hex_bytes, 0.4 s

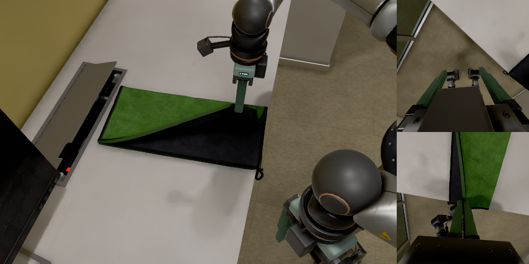R 86 649 573, -2 100 -3, 17 4 98, 2. L 151 585 209, 0 100 0, -50 0 86, 80. Camera 798, 0 79 61, 100 0 0

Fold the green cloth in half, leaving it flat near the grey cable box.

81EC206538E281C848FFF7FF801800800800800000
